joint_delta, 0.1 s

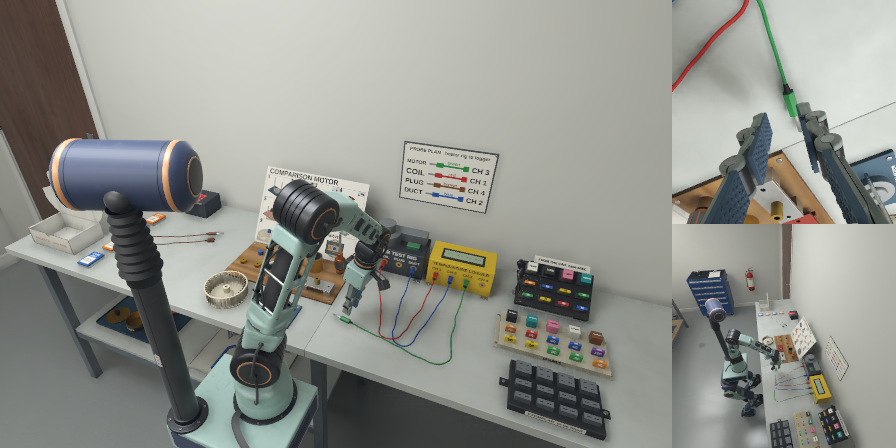R joints 71 15 54 124 1 49 -96, 387 -81 71, 5 21 -98, -98 22 0, 29. Torso joints 283. Base. Camera -459 -379 909, 79 32 -53, 38 -92 0

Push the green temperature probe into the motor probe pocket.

R496506501510496492495500 B500500500
